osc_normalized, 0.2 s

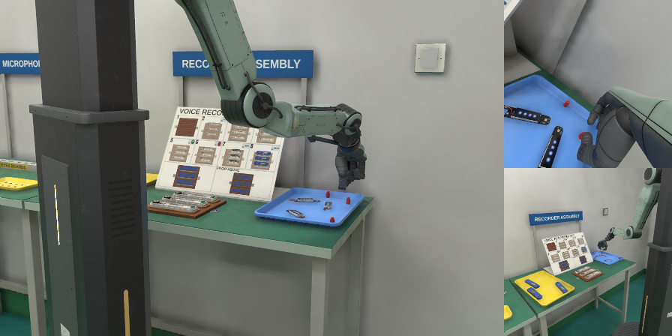R 702 70 51, 4 2 -100, 90 43 4, 8, tips 22 37 128, 24 76 131, 8 53 90, -13 49 80. Base. Camera -462 -854 399, 64 75 -19, 76 -65 1

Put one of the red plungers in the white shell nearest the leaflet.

[0.106, -0.077, -0.074, 0.005, -0.002, 0.001, 0.87, 0.000, 0.000, 0.000, 0.000, 0.000, 0.000, 0.000, 0.000, 0.000, 0.000, 0.000, 0.000, 0.000, 0.000, 0.000]
